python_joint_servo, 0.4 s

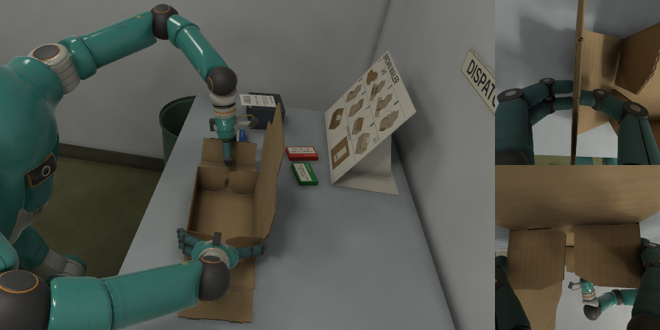R joints 112 73 -95 94 -16 41 0, 560 -79 838, 2 86 -50, -100 1 -1, 126, tips 0 -96 131, 12 81 142, -12 86 139. L joints 127 76 -93 106 -84 72 -30, 556 210 845, 17 -5 -98, 5 -100 6, 0, tips 0 4 126, 12 -11 129, -12 -12 128. Torso joints 337. Base. Camera 579 -760 1537, 2 81 -58, 99 6 12
right.servo_j([1.948, 1.276, -1.653, 1.632, -0.280, 0.721, 0.006])
right.gripper.move(0.126)
right.move_thumb(0.000, -0.096, 0.131)
right.move_index(0.012, 0.081, 0.142)
right.move_middle(-0.012, 0.086, 0.139)
left.servo_j([2.216, 1.325, -1.627, 1.855, -1.465, 1.254, -0.517])
left.gripper.move(0.000)
left.move_thumb(0.000, 0.004, 0.126)
left.move_index(0.012, -0.011, 0.129)
left.move_middle(-0.012, -0.012, 0.128)
torso.move(0.337)
base.move(0.000, 0.000, 0.000)

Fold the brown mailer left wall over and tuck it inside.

right.servo_j([1.948, 1.272, -1.653, 1.633, -0.279, 0.717, 0.008])
right.move_thumb(0.000, -0.092, 0.134)
right.move_index(0.012, 0.079, 0.144)
right.move_middle(-0.012, 0.085, 0.140)
left.servo_j([2.310, 1.217, -1.622, 1.862, -1.519, 1.383, -0.401])
left.move_thumb(0.000, -0.005, 0.120)
left.move_index(0.012, 0.000, 0.123)
left.move_middle(-0.012, -0.001, 0.123)
